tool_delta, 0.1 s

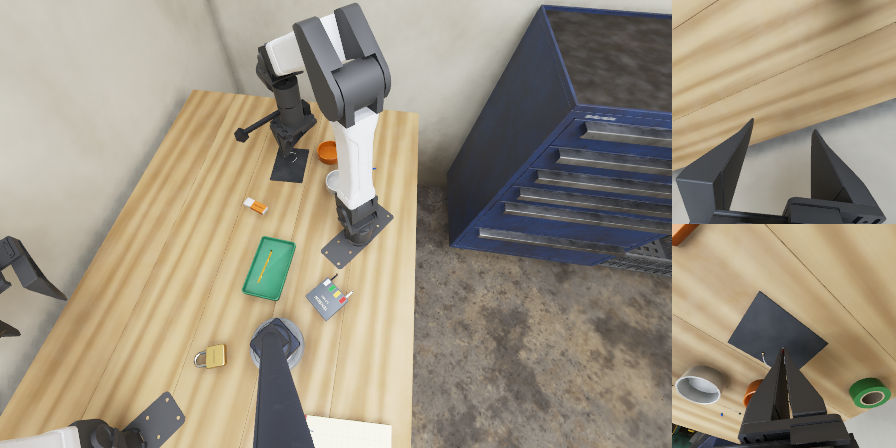R -137 585 525, 3 100 1, -68 1 74, 3. L -494 481 87, 3 100 2, -69 3 -73, 75. Camera 626, 0 88 47, 100 0 0

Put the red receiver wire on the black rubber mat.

R502505520499500500498 L500500500
